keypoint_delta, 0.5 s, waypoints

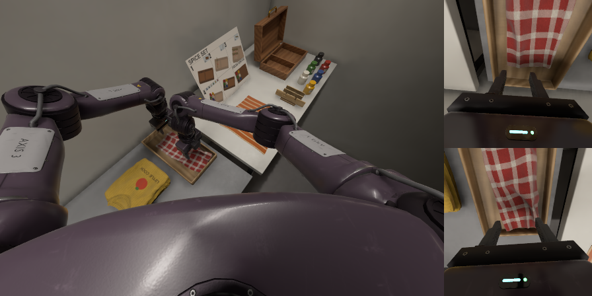R -137 632 319, -1 100 0, 58 0 82, 70. L -299 653 463, -16 98 12, -59 0 -81, 46. Base. Head -6 62. Camera 1494, 0 88 47, 100 0 0

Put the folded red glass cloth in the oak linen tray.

R500500500497500496502500504 L495522472488499484513499518 B500500500
